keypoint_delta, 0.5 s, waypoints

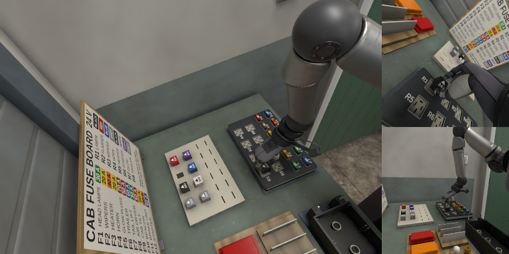R 120 661 336, 0 100 0, -95 0 -32, 14, tips 12 20 104, 12 57 105, 6 38 54, -8 36 48. Base. Camera 737, -15 77 63, 98 19 0

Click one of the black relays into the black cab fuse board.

R500503499486500495513500504t501506498i501493499m500500500r500500500 B500500500
